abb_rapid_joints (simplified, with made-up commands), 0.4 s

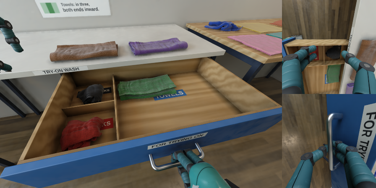R joints 33 43 -93 127 -18 -90 101, 264 -137 707, 65 0 -76, 76 1 65, 0, tips 0 -3 144, 12 5 146, -12 5 146. L joints 95 65 -94 97 -87 67 51, 514 245 930, 14 0 -99, 99 0 14, 65, tips 0 42 145, 12 -41 147, -12 -41 146. Torso joints 486. Base. Head -12 43. Camera 191 -17 1048, 72 -15 -68, -20 -98 0
T_ROB_R: MoveAbsJ [32.6,43.1,-93.2,127.2,-17.7,-89.8,101.4], v10, fine, tool0;
T_ROB_R: g_MoveTo 0.0;
T_ROB_R: Set_thumb [0.0,-2.5,143.9];
T_ROB_R: Set_index [11.5,5.1,145.5];
T_ROB_R: Set_middle [-11.5,4.7,146.3];
T_ROB_L: MoveAbsJ [94.5,64.9,-93.6,96.7,-87.5,66.9,50.9], v10, fine, tool0;
T_ROB_L: g_MoveTo 65.5;
T_ROB_L: Set_thumb [0.0,41.8,145.4];
T_ROB_L: Set_index [11.5,-40.6,146.6];
T_ROB_L: Set_middle [-11.5,-40.9,146.2];
Set_torso [486.3];
Set_base [0.0,0.0,0.0];
Set_head [-11.6,43.0];

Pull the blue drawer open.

T_ROB_R: MoveAbsJ [31.8,42.6,-93.9,128.7,-18.8,-91.4,101.2], v20, fine, tool0;
T_ROB_R: Set_thumb [0.0,17.1,131.3];
T_ROB_R: Set_index [11.5,-9.6,138.0];
T_ROB_R: Set_middle [-11.5,-12.8,136.9];
T_ROB_L: MoveAbsJ [94.5,65.2,-93.6,97.0,-87.6,66.8,51.1], v10, fine, tool0;
T_ROB_L: g_MoveTo 66.2;
T_ROB_L: Set_thumb [0.0,42.5,145.3];
T_ROB_L: Set_index [11.5,-41.0,146.6];
T_ROB_L: Set_middle [-11.5,-41.3,146.2];
Set_base [0.1,-0.1,0.0];
Set_head [-11.6,43.4];
